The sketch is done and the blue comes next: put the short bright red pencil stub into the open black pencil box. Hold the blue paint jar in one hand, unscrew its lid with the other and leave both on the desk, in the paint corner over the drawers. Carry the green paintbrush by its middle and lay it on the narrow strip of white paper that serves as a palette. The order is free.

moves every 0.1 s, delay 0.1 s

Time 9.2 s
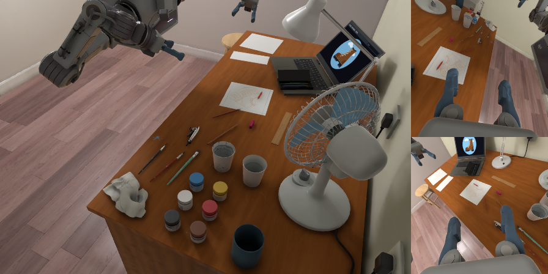C543 R481610459573557538545502411072e396613434 L542621559464551422407482532072e513589642

hold
B500497500
B500489500
B499479500
B499468500
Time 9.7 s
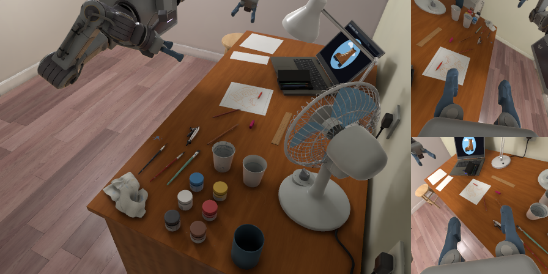C543 R479610456573556538545502411072e394613430 L540621555464551422407482532072e511589638

B498459499
B498451499
B498444499
B498439500
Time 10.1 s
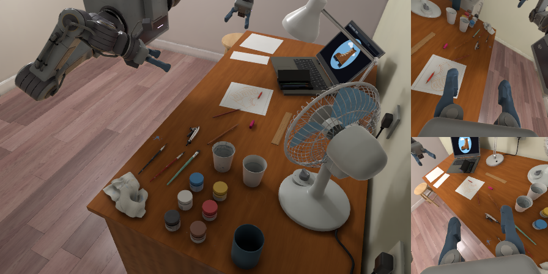C543 R471610440573556538545502411072e387613418 L532621539463551422407482532072e505589625

B498436500
B497435499
B497435499
B498436499
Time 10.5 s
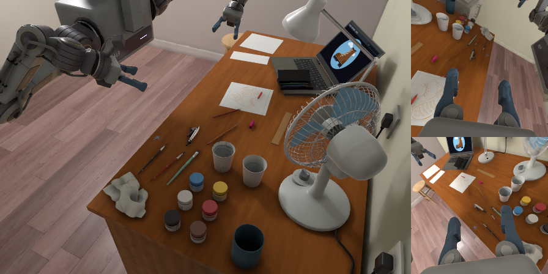C543 R457610414573557538545502411072e374613393 L519621513463551422407482532072e492589600

B498440499
B498445499
B498452500
B499460500
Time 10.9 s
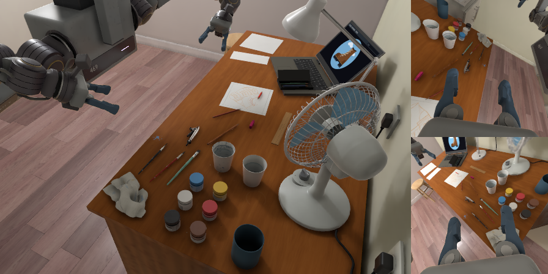C543 R445610391573557538544502410072e362613369 L506621490463551422407482533072e480589576

B499469500
B499479500
B499490500
hold
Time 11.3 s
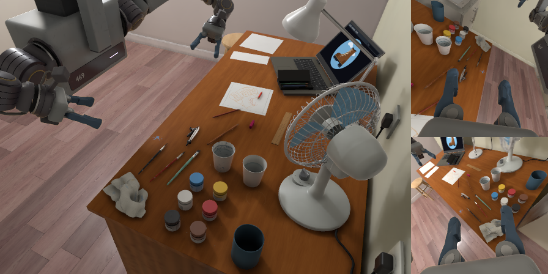C543 R439610379573557538544502410072e355613356 L500621479463551422407482533072e473589563

hold
hold
hold
hold
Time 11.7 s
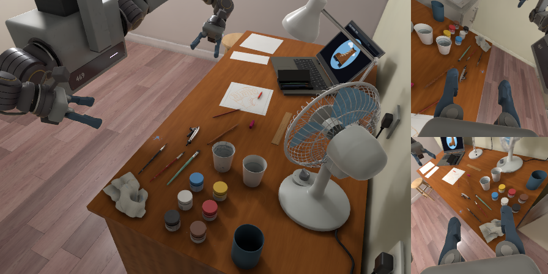C543 R439610380573557538544502410072e355613356 L501621479463551422407482533072e473589563

hold
R514512502499501505488 L496509490500495498488
R529525505499503510500 L491519478499490496500
R543537507499504515500 L486529467498485494500
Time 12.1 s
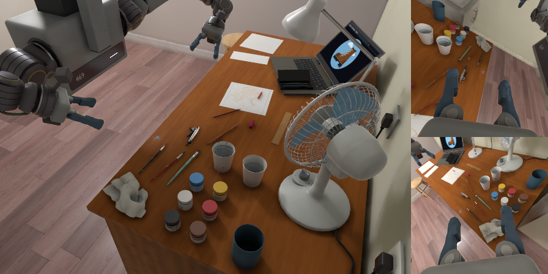C543 R442612381572559537544503410071e355612356 L500623478465551421406483530072e473589563

R550544508498506517500 L483534460497482494500
R553548508498507518500e552436490 L481536457496480493500
R555550509497507518500e568443494 L481536456495479493500
R556550510497507518500 L480536456493479494500
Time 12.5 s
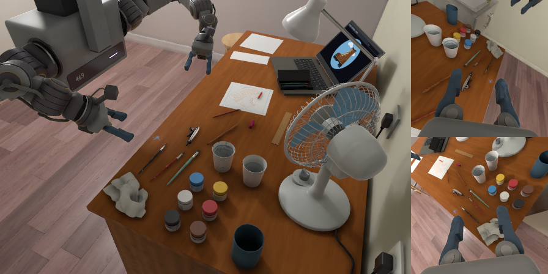C543 R457625383561572532537509408060e365594352 L495634465484551416401491513060e473593564

R557550511497507518500 L480536457492479494500
R557550511496508517500 L480536457490480494500
R556551511495508517500 L479536458489480495500
R555551510495508518500 L479537458488480495500
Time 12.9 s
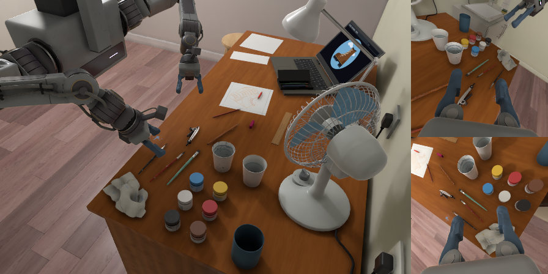C543 R475641385547584525528513405060e391580353 L489645450506544410400498492060e480594557

R554552510493508520500 L479537458488481496500
R548555507490509524500 L479537460488482496500
R539557505487508527500 L480535463488483497500
R526553502486507528500 L482530470489486498500
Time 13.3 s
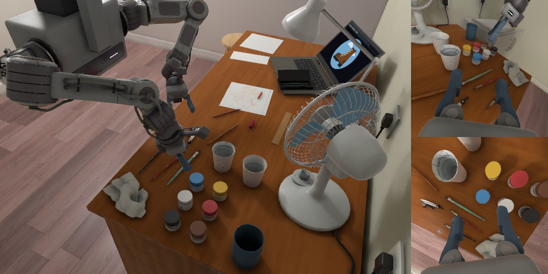C543 R492658387527595515516511402060e421580365 L483656437526531408404501473060e492608537

R515543501487506525500 L485524476490488498500
R507527502490504517500 L490516485
hold
hold
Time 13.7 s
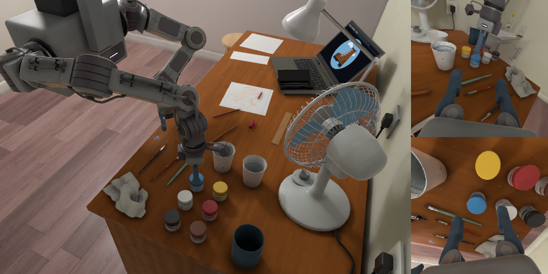C543 R497671387502600502509502400060e442590387 L478664429537521410407500462060e491629522

hold
R501501500
hold
hold
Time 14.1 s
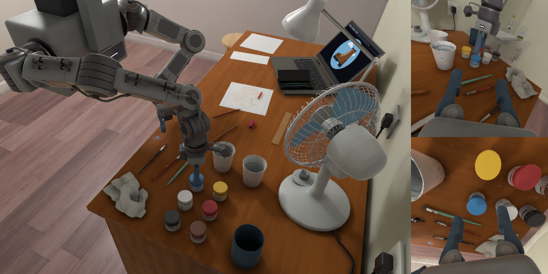C543 R497672387500600500508500400060e443591390 L478664429538520410408500461060e490632521

hold
R500511502500502500500
R500522503500504500500
R501528504500505500500
R501526504500505500500
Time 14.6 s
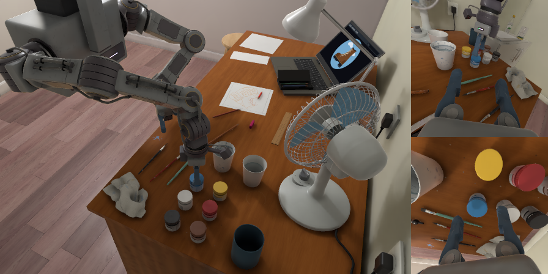C543 R497675388500600500507500400060e444594390 L478664429538520410408500461060e490632521

R501518502500504500500
R500510501
hold
R500501500500500500470
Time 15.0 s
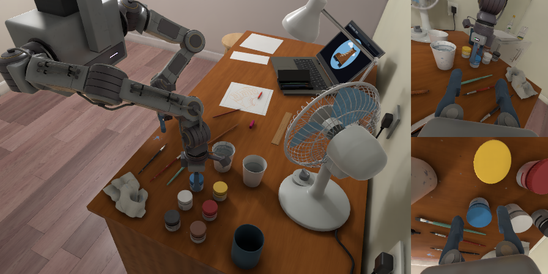C543 R497681389500600500502500400060e445599392 L478664429538520410408500461060e490632521

hold
hold
hold
hold
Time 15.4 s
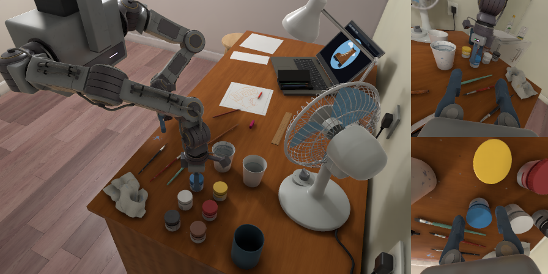C543 R497682389500600500502500400047e445599392 L478664429538520410408500461060e490632521

hold
hold
hold
hold
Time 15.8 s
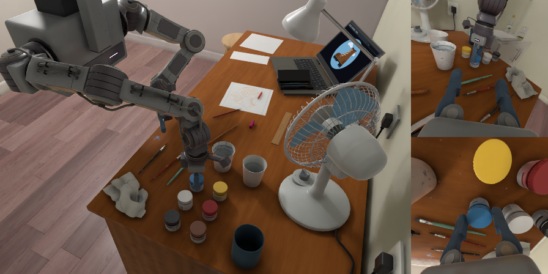C543 R497682389500600500502500400041e445599392 L478664429538520410408500461060e490632521

hold
R500498500
R500490500
R500479501
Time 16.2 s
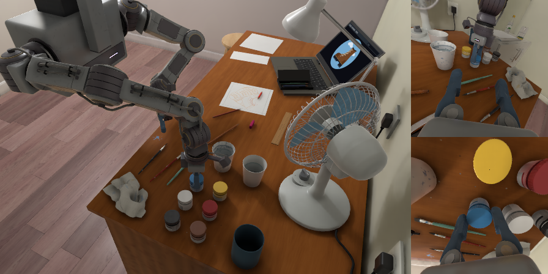C543 R497682389500600500502500400041e445599392 L478664429538520410408500461060e490632521

R498466505
R494458512 L501501499499500500500
R487461525 L503504494496500498500
R481470538 L506508488491500496500
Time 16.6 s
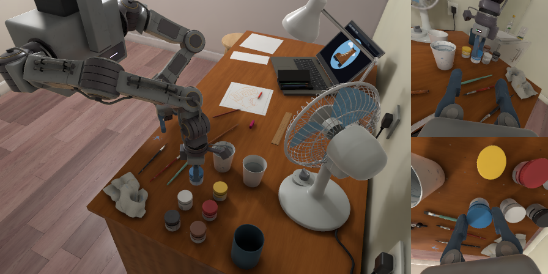C543 R497673390500600500502500400041e444592390 L478664429538520410408500461060e490632521

R477481546 L509511482488500495500
R476489547 L511512477487500495500
R479494542 L513511474489500495500
R483496534 L514508471492500496500
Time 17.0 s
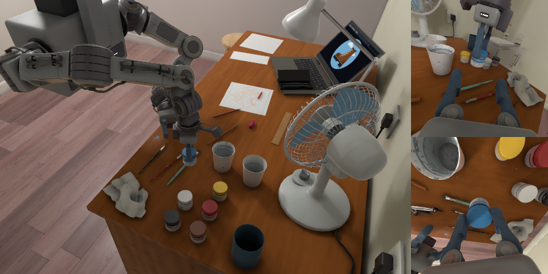C543 R490665405500600500502500400041e441584389 L481668423539507408408500461060e486638514

R489498522 L513504472495500498500
L511502475
L509501479
L508500483
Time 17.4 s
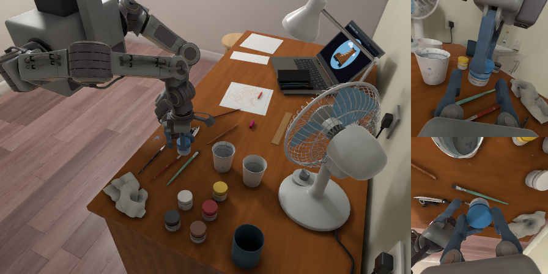C543 R486664412500600500502500400041e441583389 L485669415539500408408500461060e485640509

L505500489
L503500494
hold
hold
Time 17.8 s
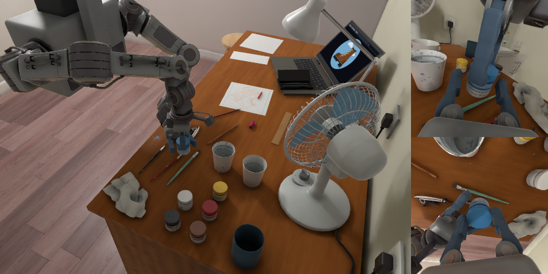C543 R486664412500600500502500400041e441583389 L487669410539500408408500461060e485640506

hold
L500500500500500500468
hold
hold
hold
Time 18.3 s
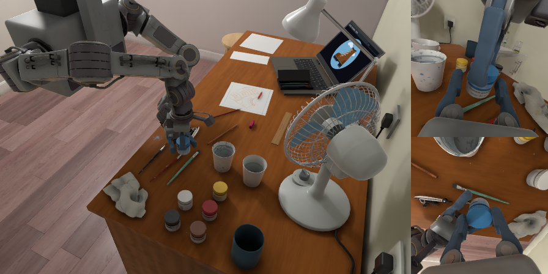C543 R486664412500600500502500400041e441583389 L487669410539500408408500461055e485639506

hold
hold
hold
hold
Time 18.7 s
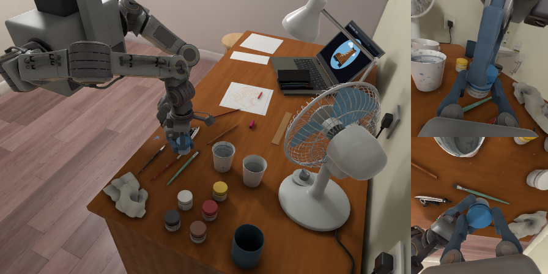C543 R486664412500600500502500400041e441583389 L487669410539500408408500461039e485640506

hold
hold
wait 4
R500500500500499500500
R500500500500493500500
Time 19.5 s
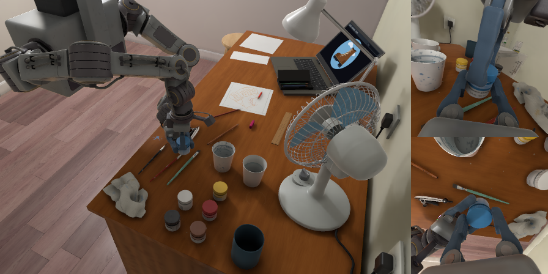C543 R486664412500600500502500400041e441583389 L487669410539500408408500461038e485640506

R500500500500484500500
R499499500500472500500
R499499500500461500500
R499499500500448500500
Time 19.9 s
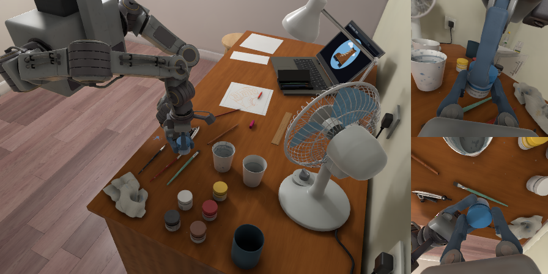C543 R486664412500600500520500402041e440581390 L487669410540500408408500460038e485640506

R500500500500438500500
R500500500500432500500
R500499500500430500500
R499499500500430500500
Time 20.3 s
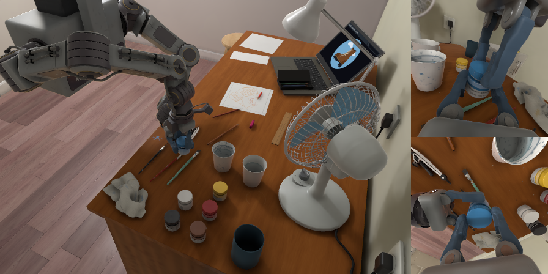C543 R486664412500600500570500428041e440579392 L487669410539500408408500461038e485640506

R499499500500430500500
R499499500500429501500
R500499500500429501500
R500499500500429501500
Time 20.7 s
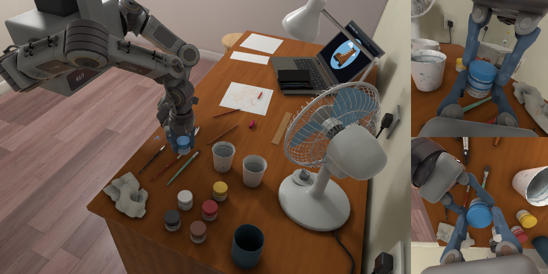C543 R486664412501600500600500498041e439574395 L487669410539500408408500461038e485639506

R500499500500429501500
R499500500500429500500 L500500500500500499500
R499500500500429500500
R499500500500430501500 L500500500
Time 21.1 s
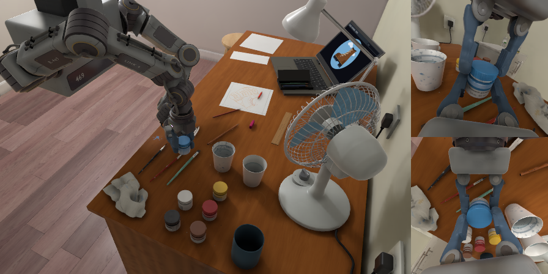C543 R486664412501600500565499576041e439570401 L487669410539500408408499461038e485640506

R500499499499430501500
R500499500499429501500
R500499500499429501500
R499500500499429501500e500497512
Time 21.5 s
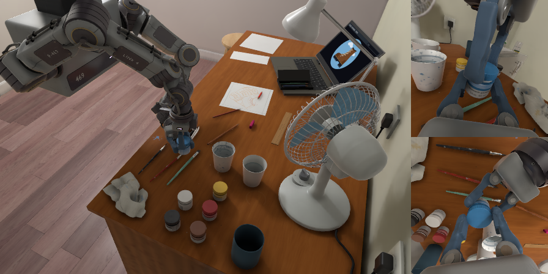C543 R486664412501600500503500600041e438568405 L487669410539500408408499461038e485640506

R499500500500429501500
R499500499500430501500e500499504
R500500499499430500500e500500502
R500500500499429500500e500500500
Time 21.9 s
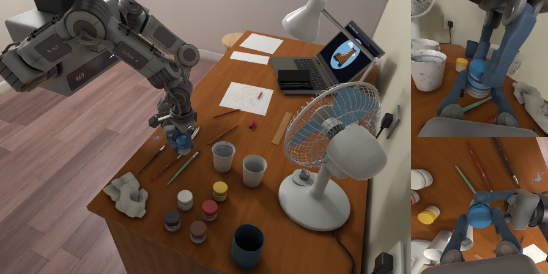C543 R486664412500600501431500573041e438567409 L487669410539500408408499461038e485640506

R500500500499429500500e500500500
R500500500499429501500e500500502
R500499500499432501500e500500502
R499498500500444501500
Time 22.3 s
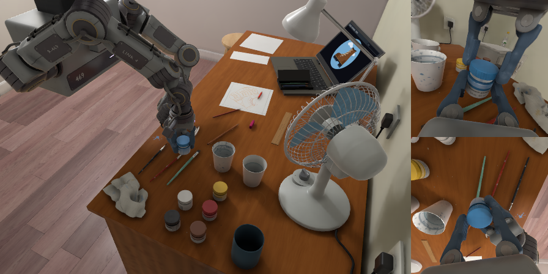C543 R486664412501600500400501503041e438567408 L487669410539500408408500461038e485640506

R500496500500458500500
R500497500500475500500
hold
R500499500
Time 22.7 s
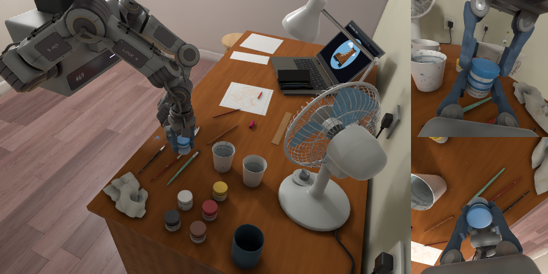C543 R486663412500600500412500452041e438567410 L487669410539500408408500461038e485639506

hold
hold
hold
R503493494500502500500
R507487486500505500500
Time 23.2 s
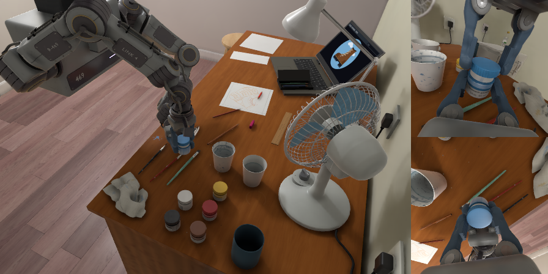C543 R486662412500600500414500449041e438566410 L487669410539500408408500461038e485639506

R514490470500510500500
R521499457500515500500
R525514449500518500500
R525527449500519499500
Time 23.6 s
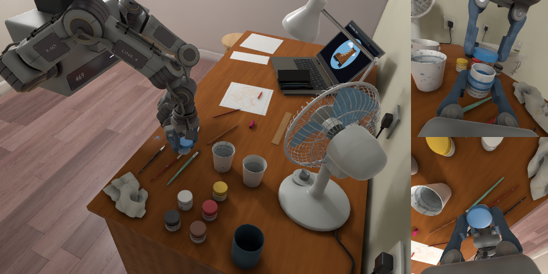C543 R491660403499600500409499459041e439570404 L487669410539500408408500461038e485640506

R519543460500516499500
R512555473499513499500
R506559485499509499500
R503557493499507499500
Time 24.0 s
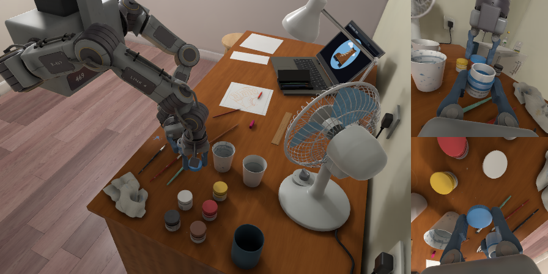C543 R497673390499600500403499475041e445585399 L487669410539500408408500461038e485640506

R502547497500505499500
R501537499500503499513
R501523500500502499500
hold
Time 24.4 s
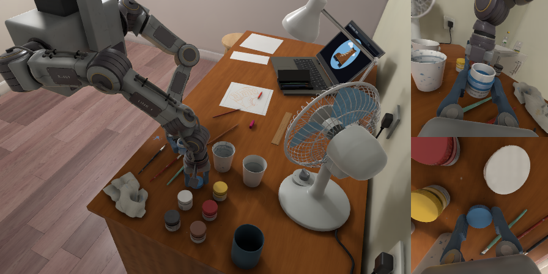C543 R497688389500600500402500481041e447596398 L487669410539500408408500461038e485639506

hold
hold
hold
hold
hold
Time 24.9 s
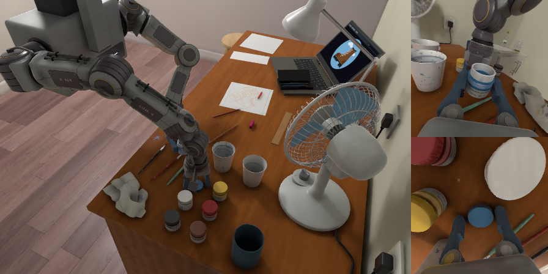C543 R497690389500600500402500481054e447597398 L487669410539500408408500461038e485639506

R500497500
R500483500500504500500
R500467500500509500500
R500450499500514500500e492462495
R499440501500517500500
